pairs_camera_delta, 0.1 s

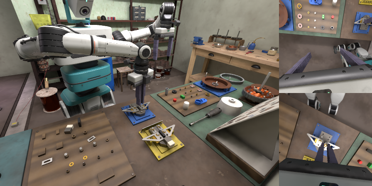R 4 46 668, -3 85 52, 70 -36 62, 13. L 148 -241 839, -2 85 52, -74 34 -59, 128. Base. Camera 444, 2 -85 -52

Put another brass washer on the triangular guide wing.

R: position x=+2 y=+7 z=+8 rotation rx=-0.1 ry=+1.3 rz=+0.6 grip=-4 | L: position x=+0 y=+0 z=+0 | base forward=+0 left=+0 turn_left=+0.0
